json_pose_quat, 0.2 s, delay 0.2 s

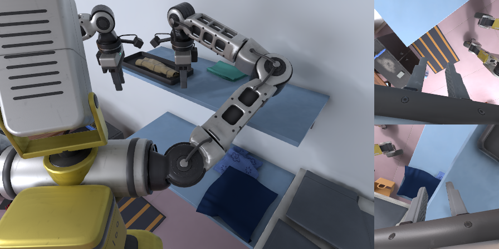R 409 -224 511, 9 0 -100, 100 1 9, 32. L 408 -8 511, 9 1 -100, -100 -1 -9, 32. Base. Camera -275 -231 873, 78 0 -63, -2 -100 -3
{"right": {"position": [0.409, -0.224, 0.511], "rotation": [0.030, 0.703, 0.710, 0.033], "gripper": 0.032}, "left": {"position": [0.408, -0.008, 0.511], "rotation": [0.034, -0.709, 0.704, -0.029], "gripper": 0.032}, "base": [0.000, 0.000, 0.000]}

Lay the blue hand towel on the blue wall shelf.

{"right": {"position": [0.409, -0.223, 0.511], "rotation": [0.030, 0.703, 0.710, 0.032]}, "left": {"position": [0.407, -0.007, 0.511], "rotation": [0.034, -0.709, 0.704, -0.030]}, "base": [-0.021, 0.002, -0.252]}
